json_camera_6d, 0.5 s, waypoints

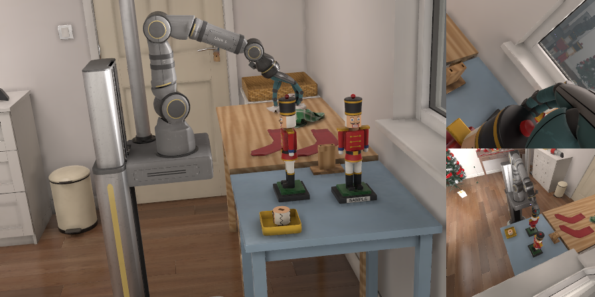R 214 -157 1923, 7 94 32, 98 -12 13, 62, tips 12 2 104, 18 76 105, 3 76 105. Base. Camera 822, -8 -94 -32
{"arm": {"position": [0.214, -0.157, 1.923], "rotation": [-0.163, -0.306, 0.938, 0.984, -0.120, 0.132], "gripper": 0.062, "thumb": [0.012, 0.002, 0.104], "index": [0.018, 0.076, 0.105], "middle": [0.003, 0.076, 0.105]}, "base": [0.000, 0.000, 0.000]}

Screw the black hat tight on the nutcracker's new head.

{"arm": {"position": [0.214, -0.158, 1.922], "rotation": [-0.930, -0.044, 0.364, 0.358, -0.323, 0.876], "gripper": 0.062, "thumb": [0.012, 0.002, 0.104], "index": [0.018, 0.077, 0.105], "middle": [0.003, 0.077, 0.105]}, "base": [0.000, 0.000, 0.000]}
